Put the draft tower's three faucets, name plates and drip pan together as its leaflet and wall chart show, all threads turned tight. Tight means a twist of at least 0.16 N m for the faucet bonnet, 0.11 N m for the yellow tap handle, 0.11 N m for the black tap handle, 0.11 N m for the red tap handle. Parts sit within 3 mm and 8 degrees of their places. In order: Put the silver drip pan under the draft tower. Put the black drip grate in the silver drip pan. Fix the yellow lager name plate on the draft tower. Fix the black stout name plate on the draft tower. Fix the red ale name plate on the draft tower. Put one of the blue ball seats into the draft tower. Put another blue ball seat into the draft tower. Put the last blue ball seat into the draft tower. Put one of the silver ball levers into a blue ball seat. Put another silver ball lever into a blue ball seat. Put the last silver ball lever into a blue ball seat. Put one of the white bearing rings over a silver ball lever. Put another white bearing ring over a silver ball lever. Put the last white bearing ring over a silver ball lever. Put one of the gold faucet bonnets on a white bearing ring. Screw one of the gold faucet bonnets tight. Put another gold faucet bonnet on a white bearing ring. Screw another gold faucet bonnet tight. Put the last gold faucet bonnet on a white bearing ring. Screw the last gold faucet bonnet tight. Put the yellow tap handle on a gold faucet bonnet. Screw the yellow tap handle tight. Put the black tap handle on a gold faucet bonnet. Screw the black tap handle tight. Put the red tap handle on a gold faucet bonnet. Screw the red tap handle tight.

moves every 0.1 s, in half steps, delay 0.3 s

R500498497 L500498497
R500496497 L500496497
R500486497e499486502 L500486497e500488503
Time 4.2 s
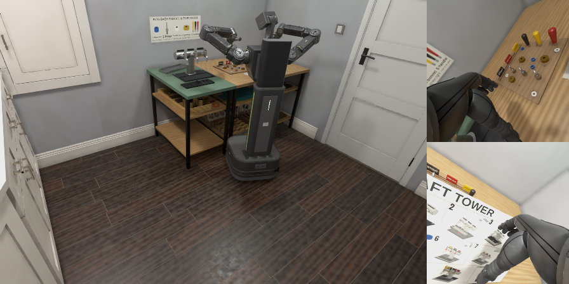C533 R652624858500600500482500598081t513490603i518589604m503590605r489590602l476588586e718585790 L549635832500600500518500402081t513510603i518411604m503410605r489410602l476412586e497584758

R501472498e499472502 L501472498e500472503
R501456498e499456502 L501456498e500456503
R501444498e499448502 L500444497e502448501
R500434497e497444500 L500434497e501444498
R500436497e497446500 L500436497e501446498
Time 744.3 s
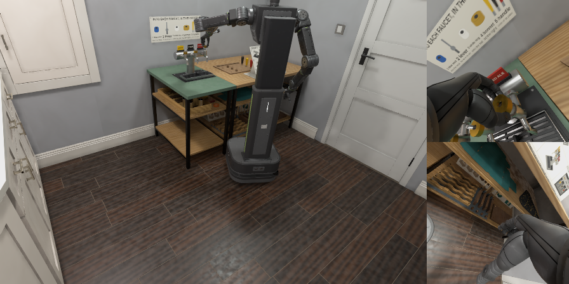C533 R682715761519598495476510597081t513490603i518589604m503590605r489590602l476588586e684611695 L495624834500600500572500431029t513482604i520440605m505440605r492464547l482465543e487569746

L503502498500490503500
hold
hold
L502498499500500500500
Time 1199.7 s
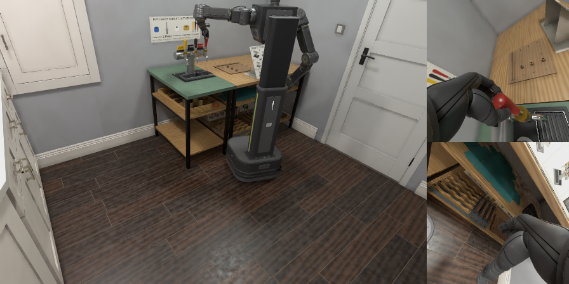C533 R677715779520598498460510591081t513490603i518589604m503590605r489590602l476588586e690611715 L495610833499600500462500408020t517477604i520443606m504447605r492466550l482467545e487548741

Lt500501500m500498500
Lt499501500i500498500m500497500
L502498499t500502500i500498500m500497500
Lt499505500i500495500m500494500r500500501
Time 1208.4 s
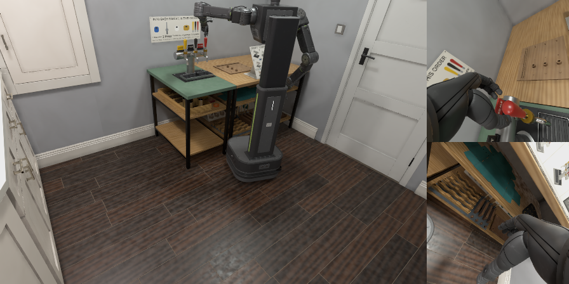C533 R677715779520598498460510591081t513490603i518589604m503590605r489590602l476588586e690611715 L494601834500600499482499402040t512487604i520434605m506435605r492466556l482467550e486545738

L504534498
L504536498
L502530499
L502524499
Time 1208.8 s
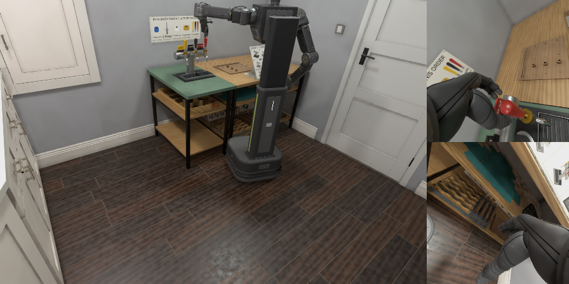C533 R677715779520598498460510591081t513490603i518589604m503590605r489590602l476588586e690611715 L495603834500600500482500402040t512487604i520434605m506435605r492466556l482467550e486545738

L502514499
L504510498e502498504
Le501494502
hold
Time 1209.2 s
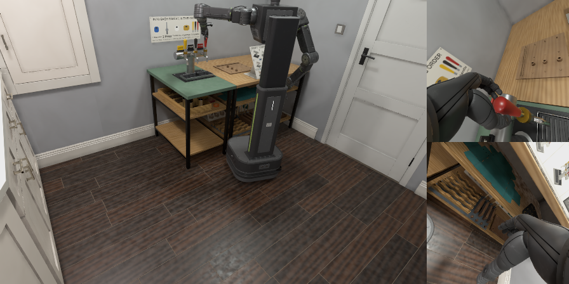C533 R677715779520598498460510591081t513490603i518589604m503590605r489590602l476588586e690611715 L495609834500600501482501402040t512487604i520434605m506435605r492466556l482467550e486547739

hold
hold
Lt500497500i500503500m500503500
Lt500495500i500505500m500505500
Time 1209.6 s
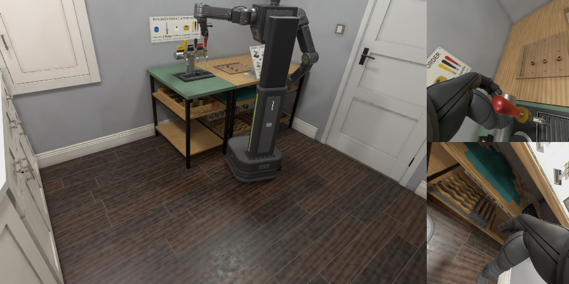C533 R677715779520598498460510591081t513490603i518589604m503590605r489590602l476588586e690611715 L495610834500600501482501402040t512487604i520434605m506435605r492466556l482467550e486547740

Lt500495500i500505500m500505500
Lt500495500i500505500m500505500
Lt500496500i500505500m500505500
Lt500496500i500505500m500505500
Lt500495500i500505500m500505500
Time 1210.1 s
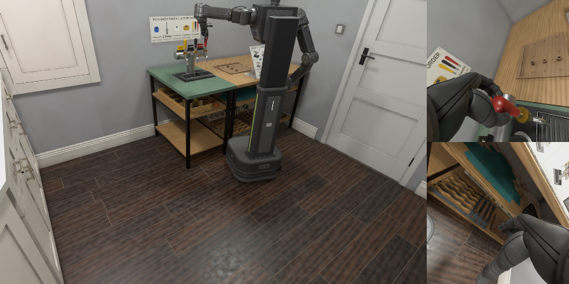C533 R677715779520598498460510591081t513490603i518589604m503590605r489590602l476588586e690611715 L495610834500600501482501402030t513482605i520439605m506439605r492466556l482467550e486547740

Lt500499500i500501500m500501500
Lt501488497i499505499m499505498r500500499l500500499
Lt502478493i499509497m499509496r500500497l500500498
Lt503471489i498514495m499513494l501500498
Lm500513494r500500497l501500498
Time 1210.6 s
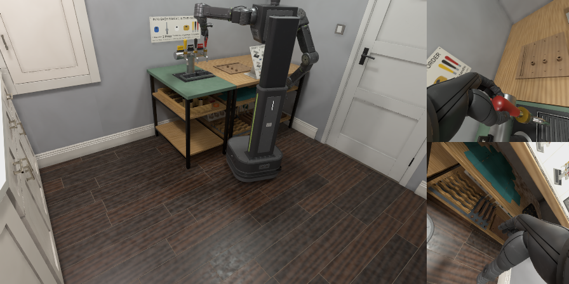C533 R677715779520598498460510591081t513490603i518589604m503590605r489590602l476588586e690611715 L495610834500600501482501402025t513480605i520443606m506443606r492466556l482467550e486547740

Lt503472489i498515495m500515494l501499498
Lr500500498
Lr500500498l500500498
hold
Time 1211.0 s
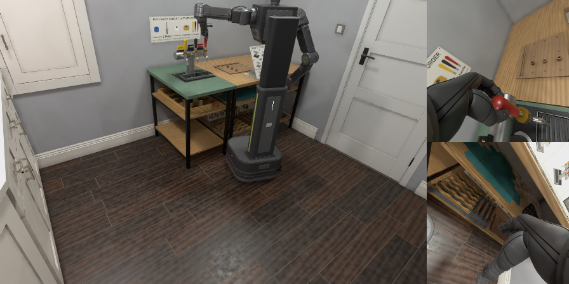C533 R677715779520598498460510591081t513490603i518589604m503590605r489590602l476588586e690611715 L495610834500600501482501402021t513478604i520444605m505444605r492466552l483467547e486547740

Lr500500498l500500498
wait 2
L501498497498540501500r500499498l500499498
L501498497498580501500
L502498499500584500500
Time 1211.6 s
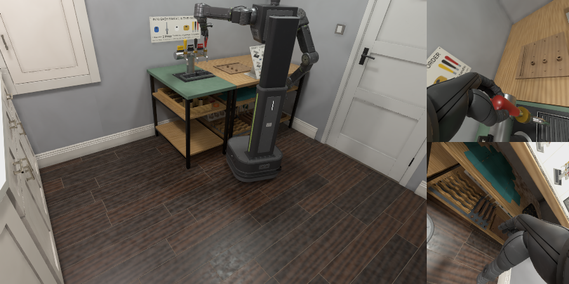C533 R677715779520598498460510591081t513490603i518589604m503590605r489590602l476588586e690611715 L495610834500600501482501402021t513478604i521444605m505444605r492467549l482466545e486547740

L504498500504554498500
Lt496472489m500512495r499499499
hold
L504498498500502500500
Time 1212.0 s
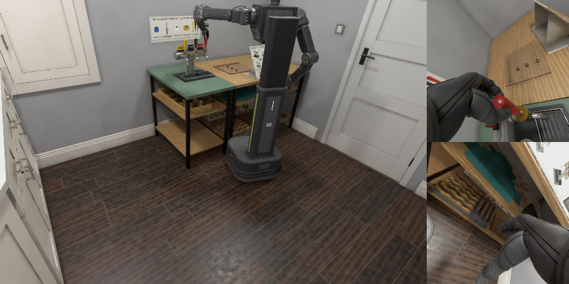C533 R677715779520598498460510591081t513490603i518589604m503590605r489590602l476588586e690611715 L494610834500600500446500416020t519478605i520444605m505446605r492466548l482465543e487550744

L504498498t492472489m500511495r500499500
hold
L504498498500514500500
L503498496498556501500
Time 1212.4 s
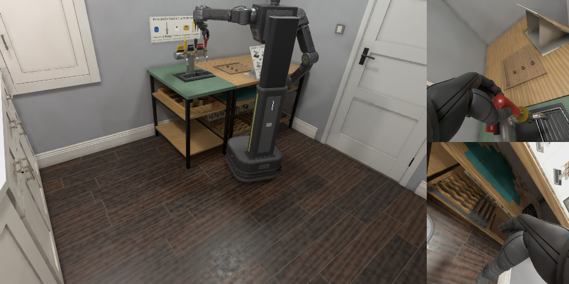C533 R677715779520598498460510591081t513490603i518589604m503590605r490590602l476588586e690611715 L495610834500600501444500417020t519478605i520444605m505446605r491465547l482465543e488550744

L504498498500586500500t492472488
L504498498500574500500
L504498500502542499500t491472488
hold
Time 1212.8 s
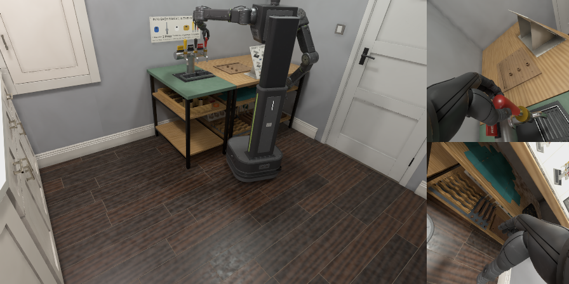C533 R677715779520598498460510591081t513490603i518589604m503590605r489590602l476588586e690611715 L495610834499600500431499427020t518478605i520444605m505446605r492464547l482465543e488551746

L504498495t497474490i498517495m500508497
Lt511484494i498515495m499506497
Lm499507497
Li498513496m499508497
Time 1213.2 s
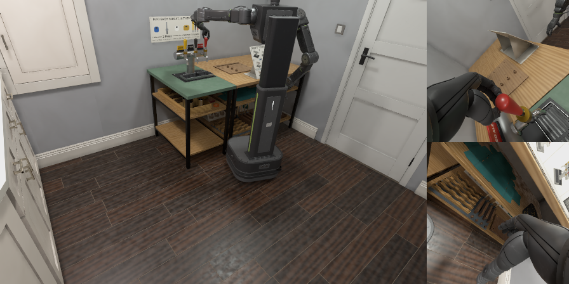C533 R677715779520598498460510591081t513490603i518589604m503590605r490590602l476588586e690611715 L495610835500600501415501447000t504461598i520449604m506453602r492464547l482465543e491554753

Lt509493498i499509497m500504498r500500501l500500501
Lt507507503i500498500m500494501l500500502
Lt505521505i500488500m500484502r500501505l501502506
Lt505524505i501486501m500483503r500502507l500501504
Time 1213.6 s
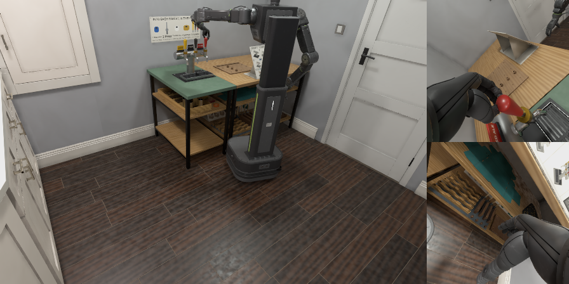C533 R677715779520598498460510591081t513490603i518589604m503590605r489590602l476588586e690611715 L495610835500600501415501447000t505461599i520449605m505454603r492464547l482465543e491554754

Lt508524503i500488500
Lt511517501i500495500r500501504l500500501
Lt504505501m500498500l500500501
Lt500498500l500500501
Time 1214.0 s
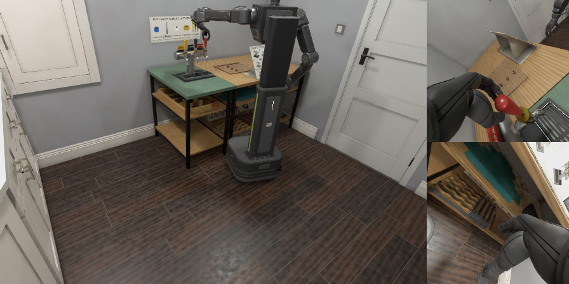C533 R677715779520598498460510591081t513490603i518589604m503590605r489590602l476588586e690611715 L495610834500600501415500447031t507481604i520437605m505438605r492466553l482467548e491554753

Ll500500501
Lt499497500
L503496496500500500500l501501501
Ll501500501
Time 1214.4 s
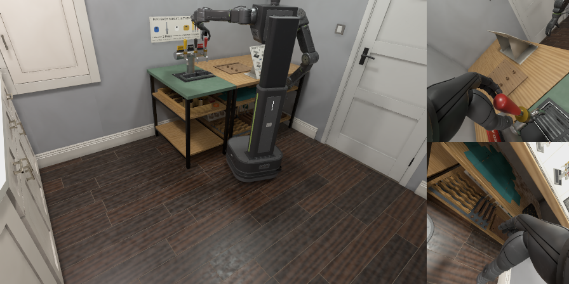C533 R677715779520598498460510591081t513490603i518589604m503590605r489590602l476588586e690611715 L495610834500600501415500447042t513489604i520434605m505435606r492467556l482467549e491554753

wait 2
L504498495t500496500i500504500m500505500
L507498492t500495500i500505500m500506500
Lt500495500i500505500m500506500
Lt500495500i500505500m500506500
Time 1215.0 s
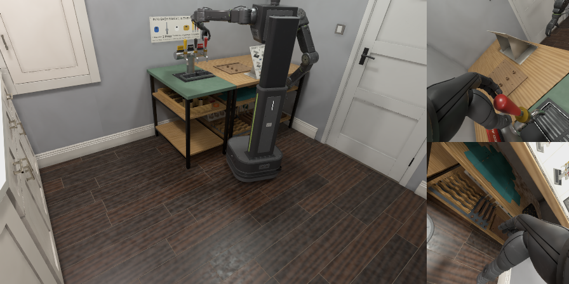C533 R677715779520598498460510591081t513490603i518589604m503590605r489590602l476588586e690611715 L495610834500600501415500447039t513487605i520435605m505435606r492467556l482467550e491554753

Lt500496500i500505500m500506500
Lt500496500i500505500m500506500
Lt500500499i500505500m500501499
Lt500497499i499500500m500502499
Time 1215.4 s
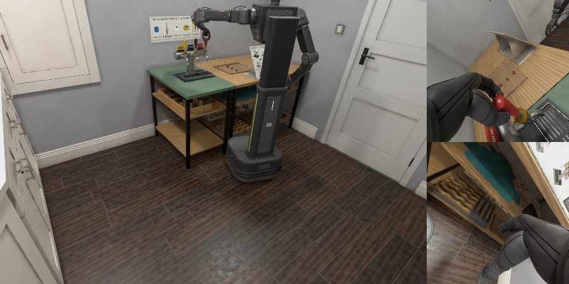C533 R677715779520598498460510591081t513490603i518589604m503590605r489590602l476588586e690611715 L495610833500600501415500447026t513481605i520441605m505443606r492467556l482467550e491554752

L500500500t500490498i499502499m500505498r500500499l500500499e502494504
L499498503t501483496i499505498m500508497r500500497l500500498
L497498504t501485497m500507498
Ll500500498
L499498503i499506499r500500498l501500498
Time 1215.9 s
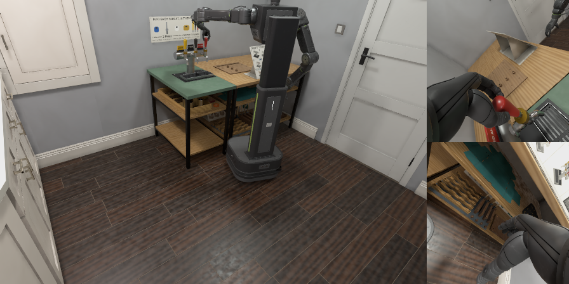C533 R677715779520598498460510591081t513490603i518589604m503590605r489590602l476588586e690611715 L495610833500600501415500447024t513481604i520444605m505445605r492467556l482467550e491553752

Lm499508497r500500498
L502498499r500500498l500500498
Lt501486496i499507498r500500498l500500498
Lr500500498
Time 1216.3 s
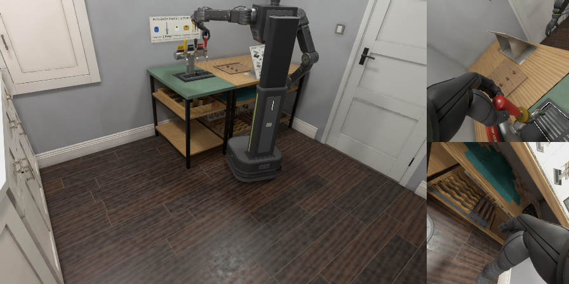C533 R677715779520598498460510591081t513490603i518589604m503590605r489590602l476588586e690611715 L495610834500600501415500447022t513479604i520444605m506445606r492467552l483467547e491553754

Lt501485496m500508497r500500498l500499498
Lt500492498i500504499m500504498r500500499l500500499
Lt500500501i500500501m500500501r500500501l500500501
Lt500501500i500499500m500499500
Lt500501500i500498500m500498500
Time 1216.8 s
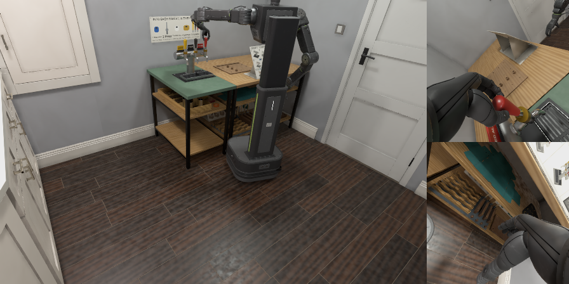C533 R677715779520598498460510591081t513490603i518589604m503590605r489590602l476588586e690611715 L495610834500600501415500447022t513479604i520444605m505445606r492467549l482466544e491553754

Lt500502499i500497499m500498499
Lt500502500i500497500m500497500
Lt500506500i500493500m500492500r500500502l500500501
Lt500505500r500499503l500501502
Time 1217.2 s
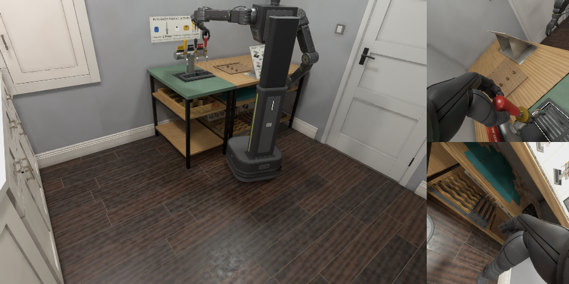C533 R677715779520598498460510591081t513490603i518589604m503590605r489590602l476588586e690611715 L495610834500600501415500447026t513481605i520442605m505443606r492467551l482466545e491553754

Lt500503500l501501502
Lr500499503l501501502
Lr500500502l500500501
Ll500500501
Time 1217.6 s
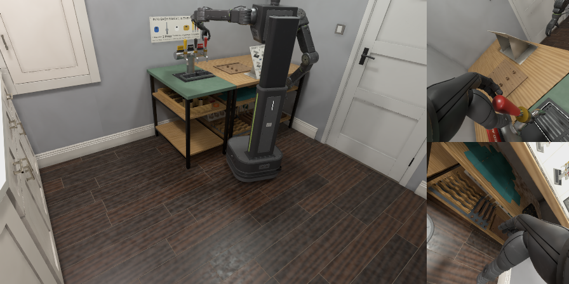C533 R677715779520598498460510591081t513490603i518589604m503590605r489590602l476588586e690611715 L495610834500600501415500447039t512486604i520435605m505435606r492466553l482467547e491553754

Ll500500501
Ll500500501
Ll500500501
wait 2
L504478498t500505500i500495500m500495500
L504456495t500508500i500492500m500492500
L513436482
L526432464
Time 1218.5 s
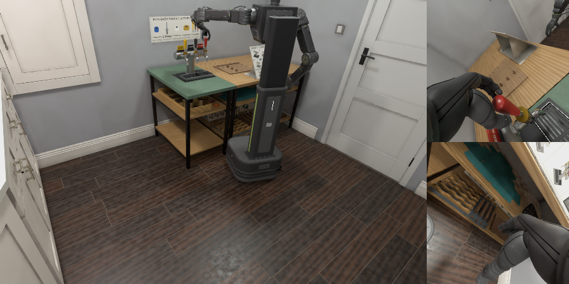C533 R677715779520598498460510591081t513490603i518589604m503590605r489590602l476588586e690611715 L495610834500600501415500447040t512487605i520434605m505435606r492466555l482467550e491553754

L545446439
L557466419e474480414
L561482412
L559490418
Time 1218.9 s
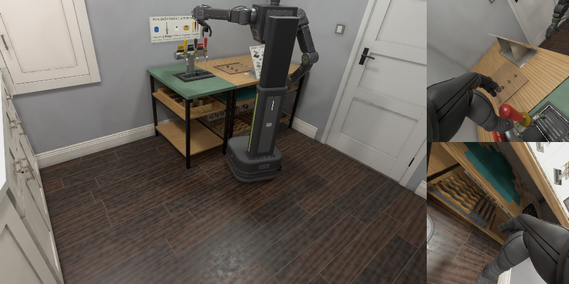C533 R677715779520598498460510591081t513490603i518589604m503590605r489590602l476588586e690611715 L497600831500600501415500447055t512494605i520427605m505427606r492466555l482467550e489550750

L550494431
L541496445
L527496466
hold
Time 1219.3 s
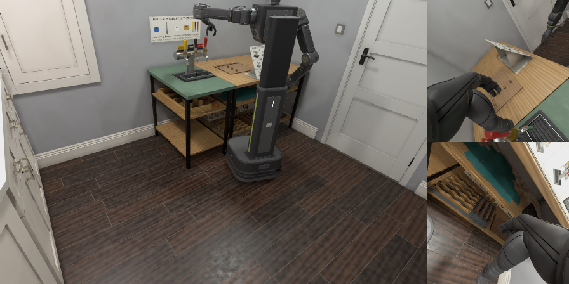C533 R677715779520598498460510591081t513490603i518589604m503590605r489590602l476588586e690611715 L507597817499600501415500447055t512494605i520427605m505427606r492466555l482467550e485547735

L506498495
hold
hold
hold
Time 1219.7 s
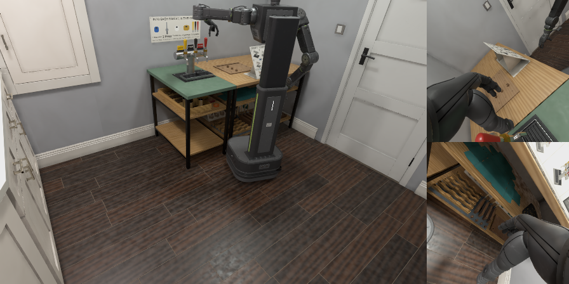C533 R677715779520598498460510591081t513490603i518589604m503590605r489590602l476588586e690611715 L511596812500600501415500447055t512494605i520427605m505427606r492466555l482467550e485547728

hold
hold
hold
hold
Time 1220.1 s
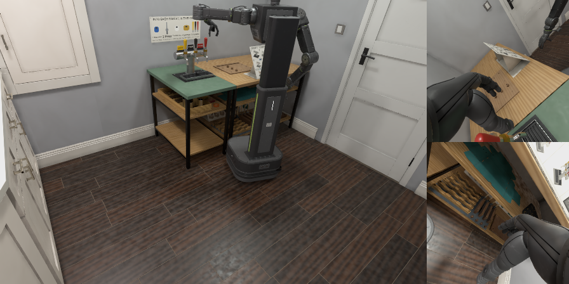C533 R677715779520598498460510591081t513490603i518589604m503590605r489590602l476588586e690611715 L511596812500600501415500447055t512494605i520427605m505427606r492466555l482467550e484547728

hold
hold
hold
hold
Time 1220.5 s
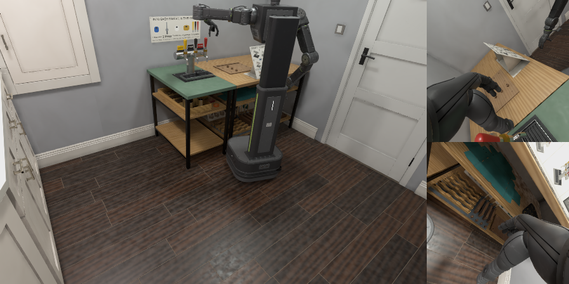C533 R677715779520598498460510591081t513490603i518589604m503590605r489590602l476588586e690611715 L511596812500600501415500447055t512494605i520427605m505427606r492466555l482467550e485547728

done
